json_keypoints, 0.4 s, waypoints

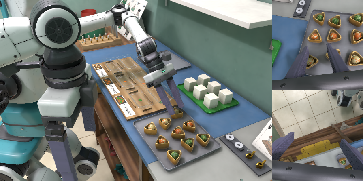R 342 -376 262, 0 0 -100, 0 100 0, 128. L 575 18 77, 47 -39 -80, -64 -77 0, 50. Base. Camera 485 -688 616, -8 83 -55, 100 8 -1
{"right": {"points": [342.1, -375.8, 381.6, 342.0, -449.6, 261.5, 342.2, -301.6, 261.7]}, "left": {"points": [519.0, 64.6, 172.4, 552.7, -8.5, 76.9, 597.1, 45.0, 76.9]}, "base": [0.0, 0.0, 0.000]}

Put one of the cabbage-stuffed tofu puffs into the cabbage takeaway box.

{"right": {"points": [341.9, -376.0, 381.1, 341.8, -450.0, 261.1, 342.0, -302.0, 261.1]}, "left": {"points": [520.3, 108.1, 166.3, 547.5, 32.5, 70.7, 596.0, 82.2, 70.4]}, "base": [-0.3, -0.1, 0.000]}
